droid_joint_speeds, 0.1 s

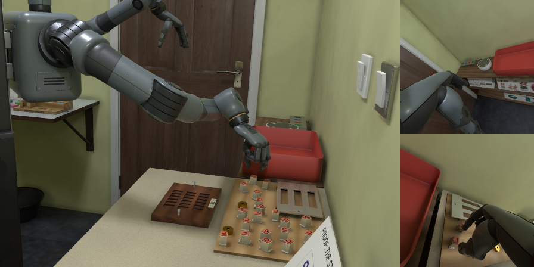R joints 36 57 -52 93 31 -94 114, 595 -387 74, 0 -1 -100, 28 -96 1, 16, tips 17 23 124, 25 68 125, 6 44 75, -13 40 67. L joints 66 60 -37 116 62 -98 60, 589 148 413, 0 0 -100, -100 0 0, 96, tips 17 13 122, 29 -106 123, 6 -107 125, -18 -107 121. Torso joints 670. Camera -251 -1317 506, 54 80 -26, 83 -55 5

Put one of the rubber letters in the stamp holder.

[0.01, -0.01, -0.01, -0.02, 0.00, 0.00, 0.00, 0.83, 0.000, 0.000, 0.000, 0.000, 0.000, 0.000, 0.000, 0.000, 0.000, 0.000, 0.000, 0.000, 0.00, 0.00, -0.01, -0.02, 0.00, 0.01, -0.01, 0.00, 0.000, 0.000, 0.000, 0.000, 0.000, 0.000, 0.000, 0.000, 0.000, 0.000, 0.000, 0.000, 0.000]
